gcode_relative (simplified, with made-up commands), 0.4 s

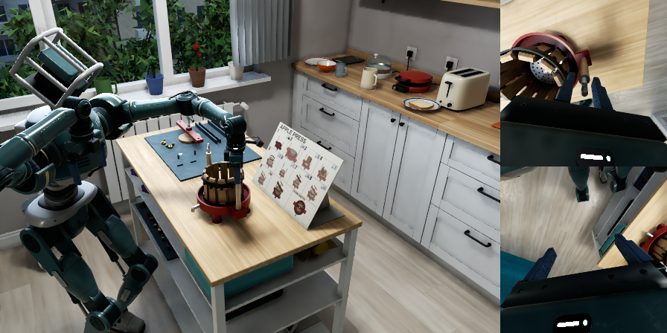R 249 -151 360, -1 0 -100, -1 100 0, 110. L 597 192 211, 1 0 -100, 34 -94 1, 32. Base. Camera 1099 -1024 1000, -30 82 -49, 94 34 -1

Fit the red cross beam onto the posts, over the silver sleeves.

T2 G91 G1 X-16.8 Y20.3 Z70.1 A0.0 B-0.1 C-1.3 S31.9
